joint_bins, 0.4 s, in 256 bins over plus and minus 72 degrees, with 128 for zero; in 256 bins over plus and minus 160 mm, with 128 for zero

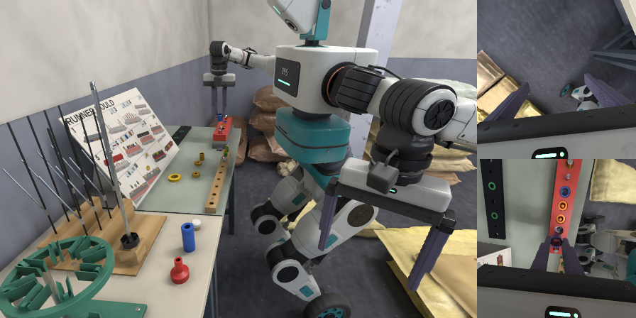R joints 93 77 -79 133 -79 100 -17, 317 -301 144, 0 0 -100, -96 28 0, 26. L joints 106 126 -90 127 -90 106 -134, 179 520 116, 0 0 -100, 71 -71 0, 128. Torso joints 233. Base. Camera 450 772 450, -18 -88 -44, -98 19 1

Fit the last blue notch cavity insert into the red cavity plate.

120 134 124 132 119 120 125 0 128 128 128 128 128 128 128 255 128 128 128 128
